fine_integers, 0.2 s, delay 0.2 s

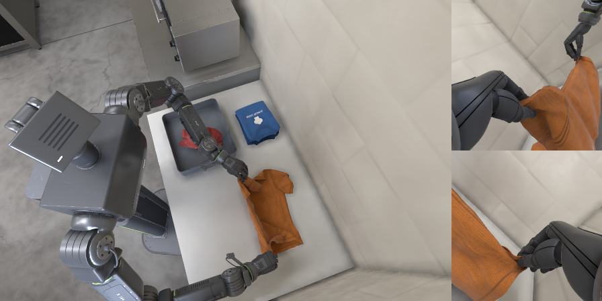R 568 -196 155, 39 22 -89, 77 45 45, 0, tips 12 35 106, 18 43 106, 2 40 106, -11 38 102, -23 40 92. L 452 87 200, 52 -33 -79, -67 42 -62, 0, tips 11 -33 105, 17 -43 106, 2 -41 106, -11 -39 103, -23 -40 91. Base. Camera 450 -215 1208, -7 39 -92, 100 6 -5
56837,-19563,15503,14226,24660,5870,0,1171,3453,10569,1774,4316,10581,209,4036,10630,-1090,3770,10232,-2306,4023,9196,45198,8708,19972,-13113,23662,-8178,0,1098,-3267,10544,1667,-4282,10565,215,-4070,10645,-1084,-3857,10255,-2328,-4029,9150,0,0,0

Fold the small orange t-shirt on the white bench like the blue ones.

51506,-21738,10168,14590,25317,4729,0,1540,6114,9465,1621,2702,9895,415,3235,10216,-1089,3763,10231,-2310,4094,9193,40001,6590,14777,-13010,24304,-7605,0,1566,-5981,9291,1631,-2754,9965,386,-3221,10187,-1084,-3851,10255,-2325,-4025,9150,-2,-6,-2
